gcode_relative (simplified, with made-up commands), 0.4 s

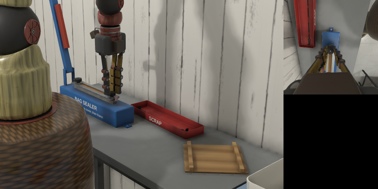R 417 237 110, 0 0 -100, -98 -21 0, 23. Camera -273 -989 576, 52 79 -33, 84 -55 0

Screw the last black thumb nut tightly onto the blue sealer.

G91 G1 X-0.5 Y-0.5 Z0.0 A0.0 B0.0 C0.0 S44.3
